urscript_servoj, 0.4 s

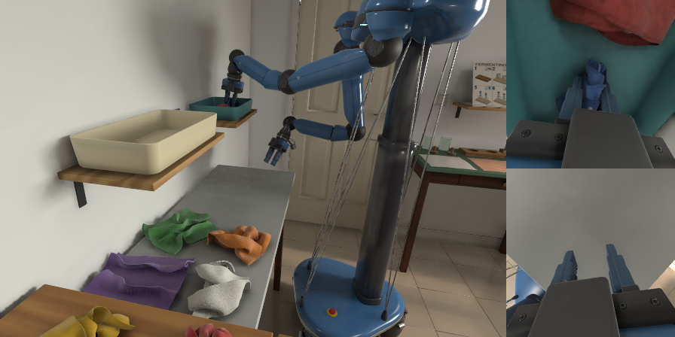R joints 17 -20 118 28 -79 -57, 399 -205 90, 43 36 -83, 64 -77 0, 44. L joints -41 64 48 -3 -102 120, 609 -230 363, 17 -8 -98, 97 -16 18, 25. Torso joints 757. Base. Camera 433 1207 577, 3 -94 -35, -100 -5 2
servoj([0.2970, -0.3410, 2.0551, 0.4936, -1.3847, -1.0014]) # right
rq_move(136) # right
servoj([-0.7175, 1.1228, 0.8352, -0.0547, -1.7746, 2.1000]) # left
rq_move(188) # left
set_torso([0.757])
set_base([0.000, 0.000, 0.0000])

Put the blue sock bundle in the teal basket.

servoj([-0.7181, 1.1243, 0.8288, -0.0548, -1.7699, 2.1007]) # left
rq_move(148) # left
set_base([0.000, 0.000, -0.0002])
